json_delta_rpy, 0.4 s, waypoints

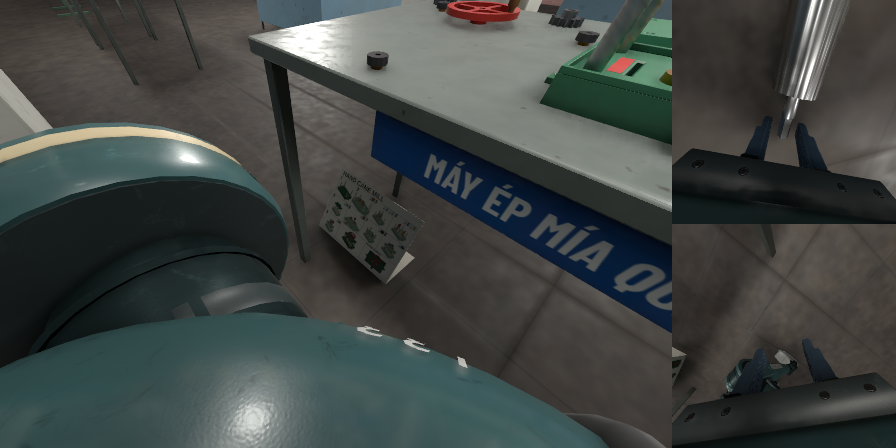R 197 -445 620, -1 1 -100, -65 -76 0, 50. L 136 420 27, 6 24 -97, 25 94 25, 33. Base. Head 49 49. Camera 81 59 940, 44 50 -75, 75 -66 0

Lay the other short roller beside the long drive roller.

{"right": {"position": {"x": 0.0, "y": 0.0, "z": -0.1}}, "left": {"position": {"x": -0.3, "y": 0.7, "z": -3.6}}, "base": {"forward": 0.2, "left": 0.0, "turn_left": 0.0}, "head": {"pan": -0.1, "tilt": 0.0}}
